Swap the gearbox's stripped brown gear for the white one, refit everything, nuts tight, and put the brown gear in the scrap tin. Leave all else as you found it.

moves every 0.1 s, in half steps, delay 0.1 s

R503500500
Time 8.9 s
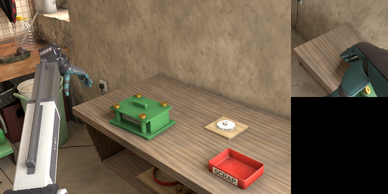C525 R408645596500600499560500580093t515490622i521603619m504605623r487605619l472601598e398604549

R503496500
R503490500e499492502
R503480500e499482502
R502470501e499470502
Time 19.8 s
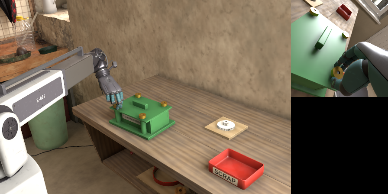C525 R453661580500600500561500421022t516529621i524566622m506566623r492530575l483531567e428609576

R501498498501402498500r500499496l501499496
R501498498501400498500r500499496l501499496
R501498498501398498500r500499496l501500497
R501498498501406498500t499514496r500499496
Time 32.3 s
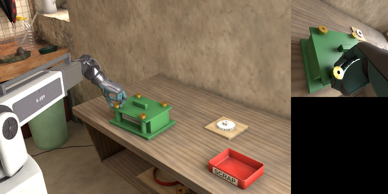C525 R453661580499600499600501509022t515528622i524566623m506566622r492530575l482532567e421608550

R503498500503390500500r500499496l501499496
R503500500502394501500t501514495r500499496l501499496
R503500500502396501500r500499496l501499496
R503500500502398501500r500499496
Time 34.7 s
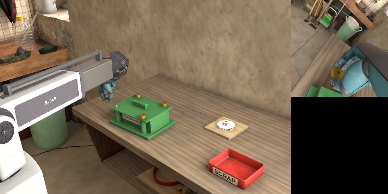C525 R441660593500600499445501584022t515528621i524565623m507565622r492529564l483531556e449608550

R475546526501596498500
R480552520501594498500
R486556514503594500500
R491556508503592500500
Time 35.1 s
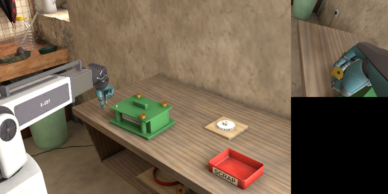C525 R436669599500600498505502600022t515528621i524565623m507565622r492529564l483531556e428616548

R496554505501588498500
R500544503501560498500
R500528503501526498500
R501514498
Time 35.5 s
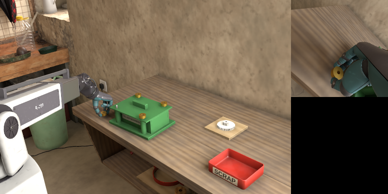C525 R434681600500600500567500574022t515528621i524565623m507565622r492529564l483531556e414625553

hold
hold
Rt502512496i498492498m500496498
R502502501t501505499i499497500m500498500
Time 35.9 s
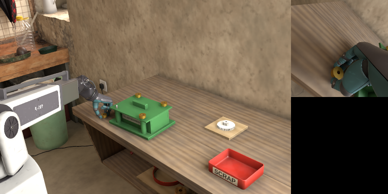C525 R434683600500600500569500572022t515528621i524565623m507565622r492529564l483531556e413627554

Rt500499500i500501500m500501500r500500501
R503496500r500499500
R503480500i500501500m500501500r500500499
R504456501500510500500t500499500m500501500r500500499
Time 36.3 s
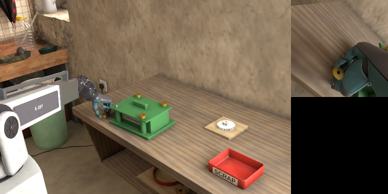C525 R434683600500600500569500572025t515527622i524567623m507566623r492529565l483531556e413627554

R516428500499542502500t500498500i500502500m500502500
R534412503499574502500t500494500i500507499m500506500r500500503l500500502
R562418508500594500500t500493500i500509499m500508500l500500505
R586436510498602499500m500507500r499502509l499501510
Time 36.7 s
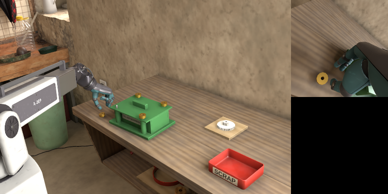C525 R436671600499600500583501556027t515526622i524568624m507568623r492529565l483531556e411615559

R603450511498604499500i500504500l500500506
R609458511498602499500r499501505
R610464512497602500500r500501503l500500505
R607472512497596500500r500501503l500501506
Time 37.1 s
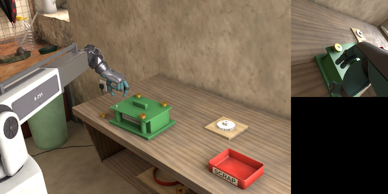C525 R457657603500600501597500474042t515519622i524576623m507576623r491530574l482531564e425605582

R587492508498564499500r500501503
R564512505498528499500r500501502
R533518502500508500500r500500501l500501502
R513518500
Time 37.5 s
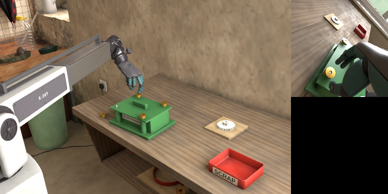C525 R476655605500600500573500432042t515519622i524576623m507576623r491531578l482532569e445603597

hold
R501502498
hold
hold
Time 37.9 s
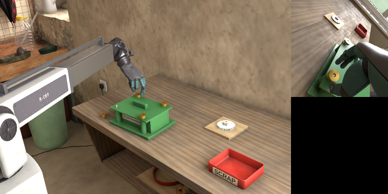C525 R477657605500600500573500431042t515519622i524576623m507576623r492532578l482532570e447605597

R502516501t500501500i500497500m500499500
R499532502t500505500i500494500m500495500
R499524502t500508500i500491500m500492500
Rt500511500i500494500m500490500
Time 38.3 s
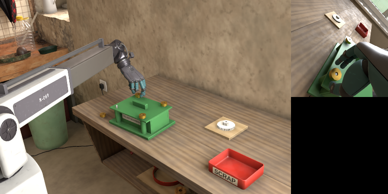C525 R477660605500600500573500431039t515520622i524574623m507575623r492531578l482532570e446608598

Rt500505500i500494500m500495500
Rt500503500i500496500m500496500
Ri499497499m500499499
R503500500500496500500t501508498i499496499m499496499r500499496l501500498
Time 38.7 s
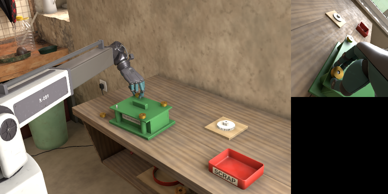C525 R477661605500600500573500432025t515527622i524567623m507567623r492531578l482532570e446609598

R501500498500482500500t501512496i499494498m499494497l502499496
R501500498500464500500t501509497i499496499m500496498r500499496
R501500498500436500500t501510497i499494499m500495498r500499496l502499496
R501498498500412500500m500495499r500499496l501499496
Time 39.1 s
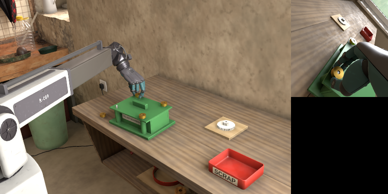C525 R477662605500600500579500439023t515528622i524566623m506566622r492531576l483532568e444609594

R501498498500402500500t500510497r500499496l501499496
R501498498501402498500t500512497i499493499m500494499r500499496l501499496
R503498497503400500500t500513496i499492498m500493498r500499496l501500496
R503498497503408500500t500514495r500499496
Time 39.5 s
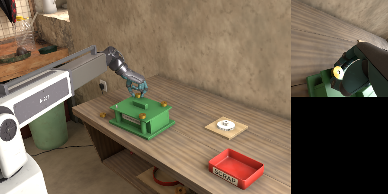C525 R477662605500600499600500510023t516528621i523566623m506566623r492529571l484530562e441609576

R503498500503442500500r500499496
R503498500r500499496l500500498
Rt499514496r500500496
hold
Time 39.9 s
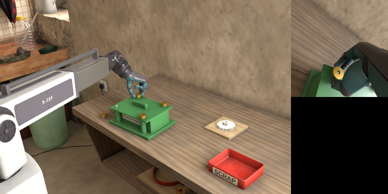C525 R477662605500600500586500552022t515528621i524565623m506565623r492528568l484530559e445609565

hold
Rr500500497l500501500
hold
R501496498
hold
R501498498500498500500
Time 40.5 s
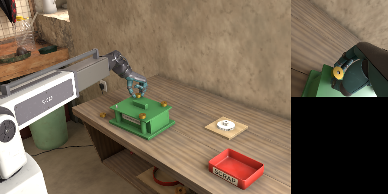C525 R477661605500600500586500551022t515528622i524565623m506565623r492528564l483531557e445609564

hold
hold
R504498498t500507498i500496499m500496499r500500499
R503496500t500499500i500499500m500499500r500500501
R489496507i500501500m500501500r499500500
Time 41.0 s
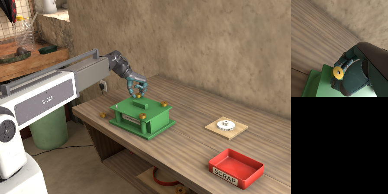C525 R477661605500600500585500552023t515528622i524566623m506566623r492528564l483531557e446609564

R474498512m500501500r500500499
R467500514t500499500i500501500m500500499r500500499
R466500513t500498500i500502500
R464500499t500495500i500505500m500497498r500500501
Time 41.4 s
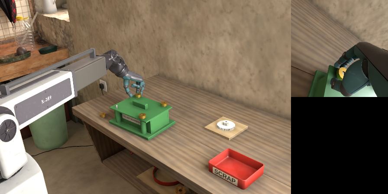C525 R472661608500600500585500552029t515527622i524567623m506575625r492528564l483531557e442609566

R467500483i500505500m500496497r499501505l499501504
R476500469i500504500l500500506
R490500463m499494497r499503507l500501510
R505500463i500501500m498495498r500502508l500500506
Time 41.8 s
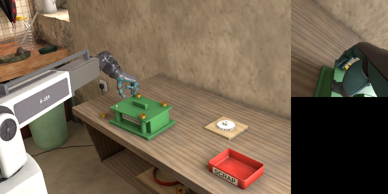C525 R466661605500600500585499553036t515523622i524572623m508575623r492529568l482531560e436609564

R517502467i500501500m498499500r500501507
R523504473m498502501l500501502
R523502475m500503501r500500502l500501505
R531500479m500503501
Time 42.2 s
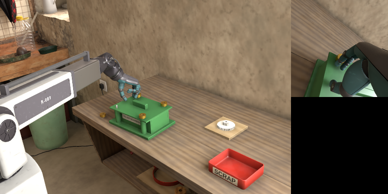C525 R468661598500600500585500552033t515522622i524570622m505571621r492531577l482532566e438609557

R534500487i500505500m501502501
R536500501i500507501
R532502514i500508501
R522502527i501510501
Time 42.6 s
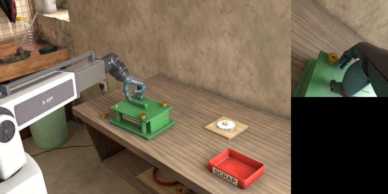C525 R474661596500600500585500552033t515522622i523567622m506573622r492531578l482532570e443608555

R508500533i501509501
R496500533
R485500530i501502500
R484500528i500497499
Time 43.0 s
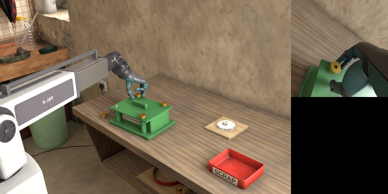C525 R476661602500600500585500552038t515522622i524578623m506573622r492531578l482532570e445609561

R484500528i500495499
R478500523i500496500
R471500512
R467500499m500495499
